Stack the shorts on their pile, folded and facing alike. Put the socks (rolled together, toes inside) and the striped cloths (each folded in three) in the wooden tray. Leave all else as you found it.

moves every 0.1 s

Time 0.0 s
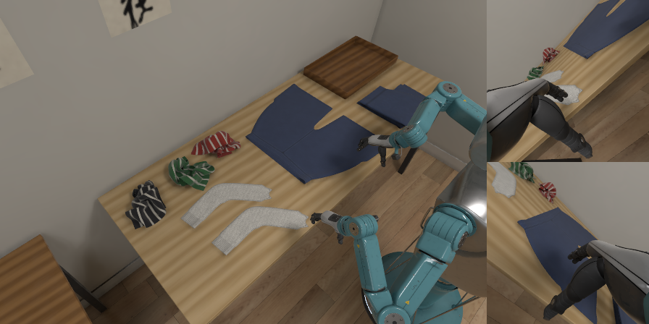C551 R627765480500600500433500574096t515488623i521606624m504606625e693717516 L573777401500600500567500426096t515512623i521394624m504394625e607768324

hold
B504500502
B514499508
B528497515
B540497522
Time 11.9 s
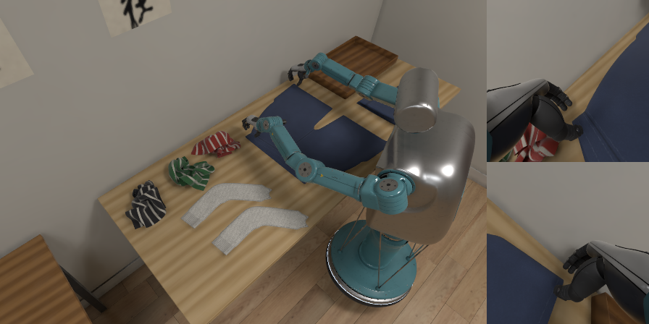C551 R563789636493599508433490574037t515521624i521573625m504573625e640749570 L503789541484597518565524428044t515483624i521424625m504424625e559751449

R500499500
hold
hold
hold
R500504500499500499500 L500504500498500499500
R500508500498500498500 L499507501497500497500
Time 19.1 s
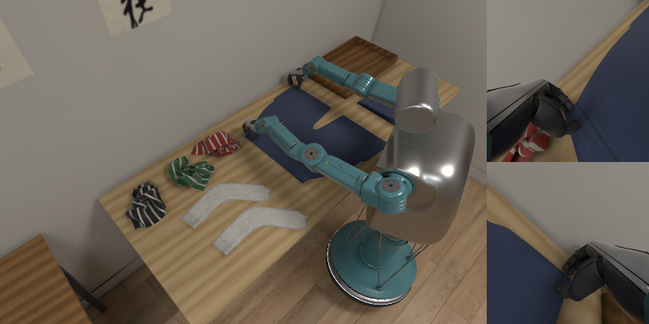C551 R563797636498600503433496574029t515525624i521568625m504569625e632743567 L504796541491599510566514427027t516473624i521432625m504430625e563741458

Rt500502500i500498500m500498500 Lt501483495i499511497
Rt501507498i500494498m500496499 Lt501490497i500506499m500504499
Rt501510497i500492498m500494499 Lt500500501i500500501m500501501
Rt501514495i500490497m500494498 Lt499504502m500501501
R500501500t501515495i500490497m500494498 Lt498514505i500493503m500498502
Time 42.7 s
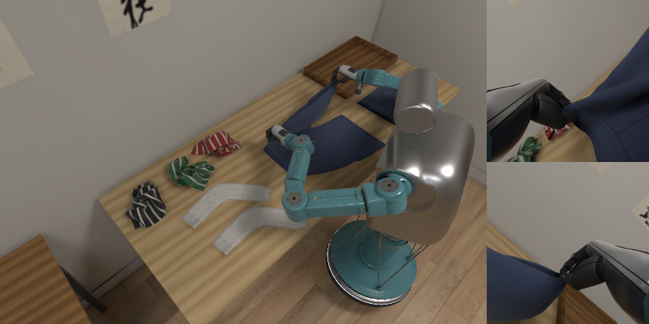C551 R604752588466586537442450564000t516546623i522557626m504552624e698757573 L527776516466586537558550436000t519457623i521441626m504447624e542748410

hold
hold
Lt498486494
R499500501 L499500500 B499500499
R497500501 L497500500 B498500499
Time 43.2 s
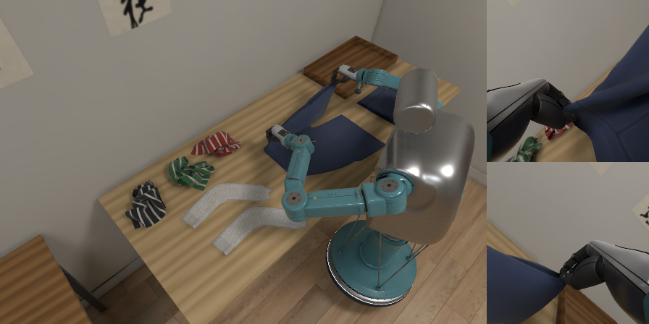C551 R604752588466587537442450564000t516546623i522557626m504552624e698757573 L527776516466587537558550436000t519457623i521441626m504447624e542748410

R495500501500499500500 L496500500500499500500 B497501498
R493500501 L495500499 B496501497
R492499502500499500500 L494500499500499500500 B495501496
R491500503 L492499499500499500500 B494501495
R489500503500499500500 L491499500500499500500 B493502495
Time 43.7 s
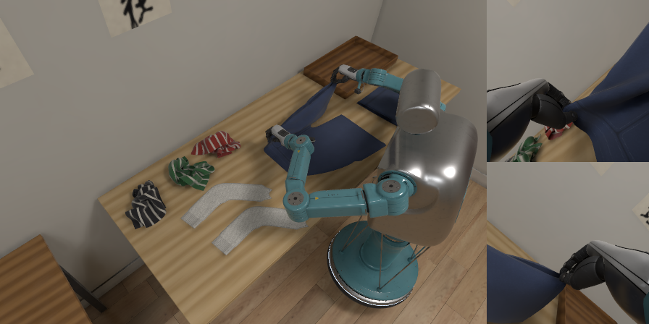C551 R604752588467587537442450564000t516546623i522557626m504552624e697758572 L526776516466587537558550436000t519457623i521441626m504447624e543747409

R487500503500498500500 L490500500500499500500 B492502494
R485499503 L489500499500498500500 B491502493
R485499504 L489499499 B490502493
R483500504500498501500 L487500499501498500500 B489502492
R481500504 L485500499501498500500 B488502491
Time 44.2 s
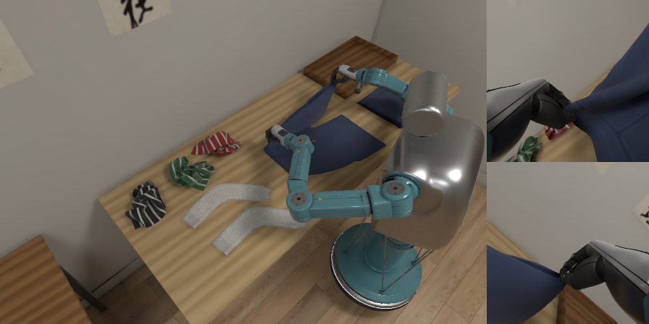C551 R604752588466587537442450564000t516546623i522557626m504552624e696760568 L526776516467587537558550436000t519457623i521441626m504447624e546747409

R480500505500498500500 L485500499500498500500 B487502491
R479500505500498500500 L484499499500498501500 B487503491
R479500505501497500500 L484500498500498501500 B487503490
R478499505501497500500 L483500498500497500500 B486503489
R477499505500498500500 L482499499500497500500e498494501 B485503489
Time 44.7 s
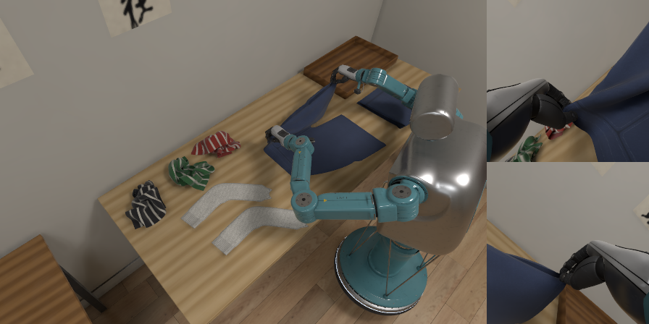C551 R604752588467587537441450564000t516546623i522557626m504552624e696762562 L526776515466587537558550436000t519457623i521441626m504447624e550747408

R476500505500498501500 L482499499500498500500 B485503489
R474500506500497501500 L481500498500498500500 B484503488
R474500506500497500500 L481500499500497500500 B484503488
R475499505500497500500 L481499499500497500500 B484503488
R474499506 L480500499500497500500 B484504488
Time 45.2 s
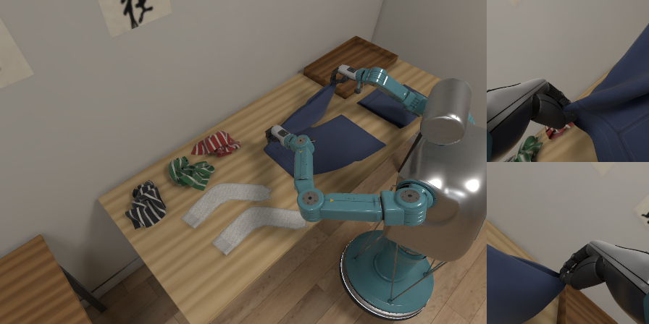C551 R604752588467587537441450564000t516546623i522557626m504552624e696762555 L526776515466587537559550436000t519457623i521441626m504447624e555745408

R474500506500497501500 L480500499500497500500 B483504488
R473500505501497501500 L480499498 B483504488
R474500506501497500500e480494500 L481499498501498501500 B484503488
R474500506500497500500 L480500498501497500500 B484503488
R475500506 L481501499500497500500 B484503488
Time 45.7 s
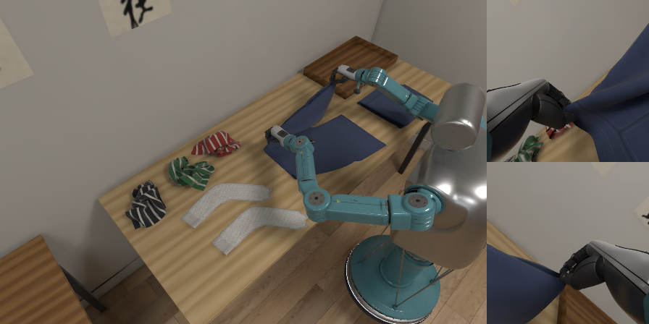C551 R603752587466587536441450564000t516546623i522557626m504552624e696760547 L526776515466587537559550436000t519457623i521441626m504447624e560744408

R475499505500498501500 L482499499500497500500 B484503488
R475499506501497500500 L482500499500497500500 B484503488
R476500506501497500500 L481500499 B485503489
R477499505500498501500 L482500498500498501500 B485503489
R477499505500498501500 L483500498500497501500 B486503489
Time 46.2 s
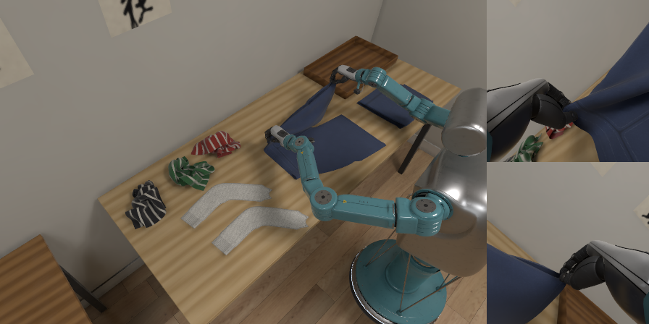C551 R603752587466587537441450564000t516546623i522557626m504552624e696757538 L526776515466587537558550436000t519457623i521441626m504447624e566743408

R479500505500498500500 L484500499500497500500e500495504 B486503490
R480500505500498500500 L484500500500498500500 B487503491
R480500504500498500500 L485499499500498500500 B488503491
R482499504501498500500 L487500499500498500500 B489502491
R483500504501498500500 L487500499 B489502492
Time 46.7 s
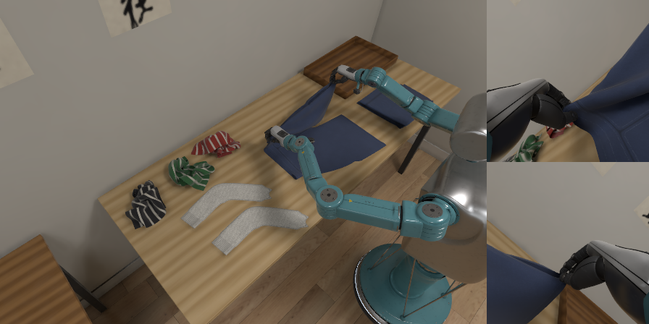C551 R603752587467587537441450564000t516546623i522557626m504552624e696753531 L526776514466587537559550436000t519457623i521441626m504447624e570742409

R485500503500498501500 L488500499500499500500 B490502493
R486499502 L489499499500498500500 B491502494
R487500503500499500500 L491500499 B492502494
R489500503 L492500500 B493501495
R491499502500499500500 L493499499500499501500 B495501496
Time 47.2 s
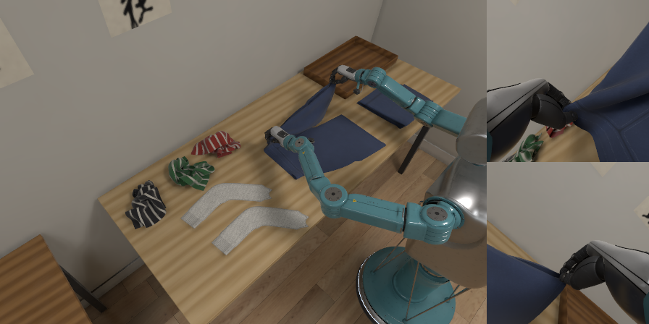C551 R602752587466587536441450564000t516546623i522557626m504552624e695749525 L526776514466587537559550436000t519457623i521441626m504447624e573741410

R493500502 L494499500 B496501496
R494500502501499500500 L495500500500499500500 B496501497
R496500501 L497500500 B497501498
R498499500 L498500499
hold
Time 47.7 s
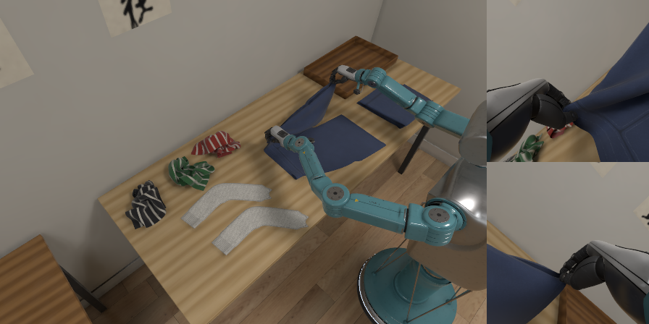C551 R602752587466587537441450563000t516546623i522557626m504552624e694747523 L525776514466587537559550436000t519457623i521441626m504447624e574741410

hold
hold
hold
L500500500
hold
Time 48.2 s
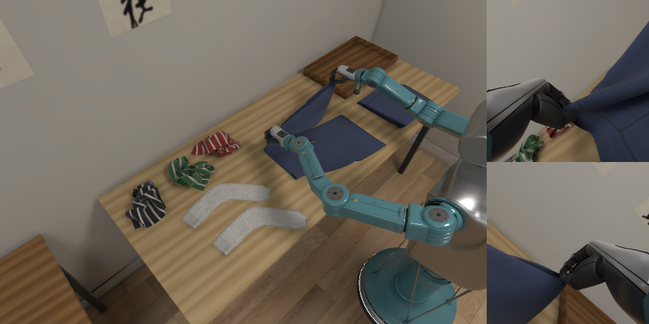C551 R602752587466587537441450563000t516546623i522557626m504552624e694747523 L525776514466587536559550436000t519457623i521441626m504447624e574741410

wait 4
R500500500
hold
R503501496 L501500498
R510504489501500501500 L504501495502500501500
R517507483502500502500 L506502492503500502500
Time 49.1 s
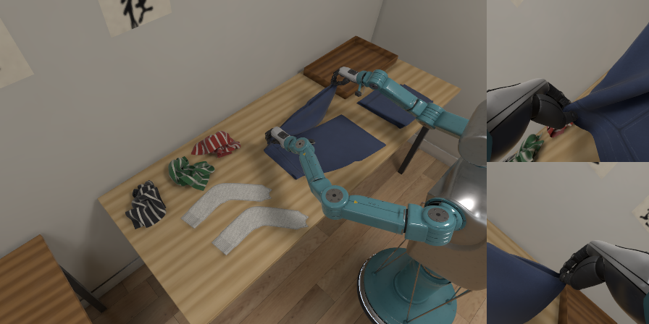C551 R605753584465586538442449563000t516546623i522557626m504552624e697750523 L526776513465586538558551437000t519457623i521441626m504447624e574742409

R519507481503500503500 L507502492503500503500
R519507481503501503500 L506502492502500503500
R519507480503501502500 L507502492503501502500
R519508480502500502500 L507502491503501502500
R518507480502500502500 L507502491503501502500
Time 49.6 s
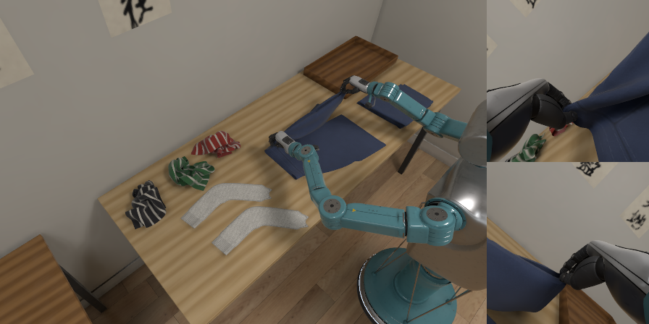C551 R615757574461582543445443560000t516546623i522557626m504552625e710763522 L530777509462582542555557439000t519457623i521441626m504447624e572746401

R517509482502500502500 L506503492502500502500
R516512482502500502500 L506504493502500502500
R515514482502500502500 L506505493502500502500
R515514483502500502500e521514493 L506506493502500502500
R515514483502500502500e521512493 L505505493502500502500
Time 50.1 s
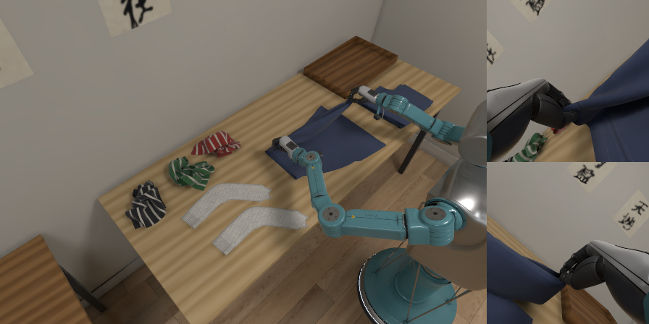C551 R623763565458578546447438558000t516546623i522557626m504552625e721772519 L533780505459579546553561441000t519457623i521441626m504447624e572750396

R514515483502500501500 L505505494502500502500
R514515482502500501500 L505505494503500502500
R514515483502500502500 L505506493503500502500
R515514483502500502500 L505505493502500502500
R515514483502500502500 L505505493502500502500
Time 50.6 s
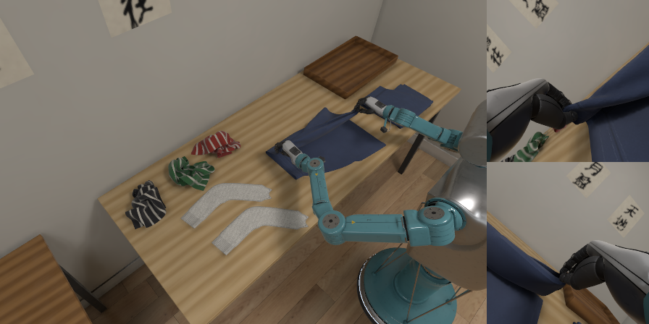C551 R631771556456575549450434556000t516546623i522557626m504552625e731779513 L536782502456575549551566444000t519457623i521441626m504447624e573755392

R514515483502500502500 L505506494502500502500e501504493
R512518485 L505508494
R512519486501500501500 L505509494501500501500
R511520486502500501500 L504509494501499501500
R511520486e517508486 L504508494502499502500
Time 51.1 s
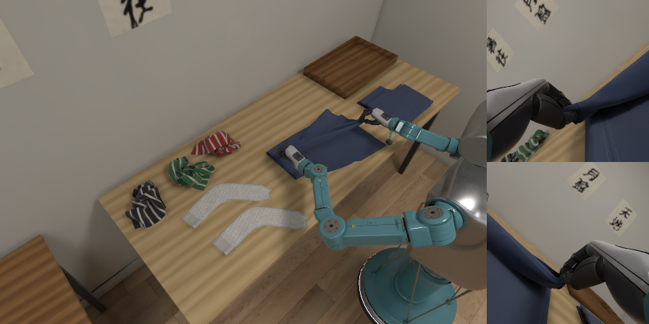C551 R638780548454573551451431554000t516546623i522557626m504552625e741785505 L538786499454573551549568446000t519457623i521441626m504447624e574758389

R511519486501500501500 L504508495
R512519487501500501500 L504509495501500501500
R512520486501500501500 L504509494501500501500
R509516488501500501500 L503507495501500501500
R505508494 L502503498501500501500
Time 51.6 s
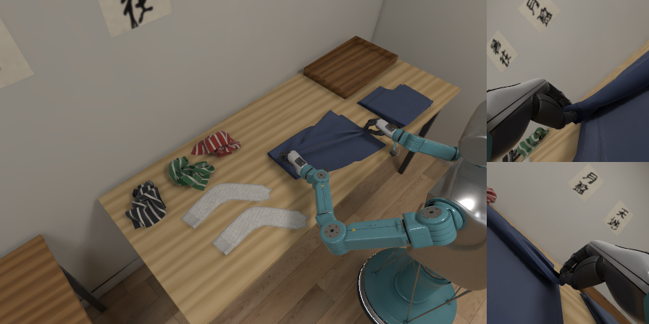C551 R643789541452571552453429552000t516546623i522557626m504552625e749789496 L540790496453571552548570448000t519457623i521441626m504447624e575761386

hold
L500500500
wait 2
R503501498 L502501498499500499500
R505501495 L504501496
R506501493 L505501494498500499500
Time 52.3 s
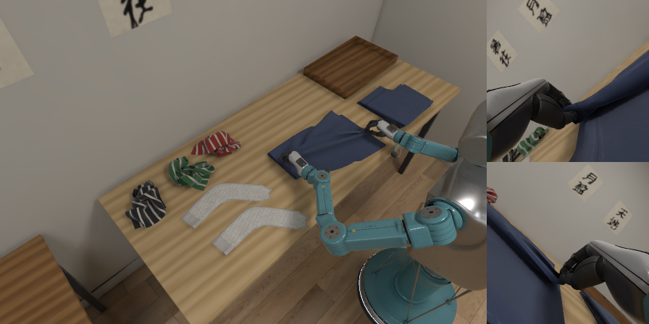C551 R644790540452571552453429553000t516546623i522557626m504552625e750789495 L542790495453572552548570447000t519457623i521441626m504447624e575762385

R506501493 L506502494498500498500
R506501493 L506501494498500498500
R506501494 L506501495498500498500
R504501496 L504501497498500498500t498490496i500514495m501502499
L502500498497500498500t497499499i500508497m501499500
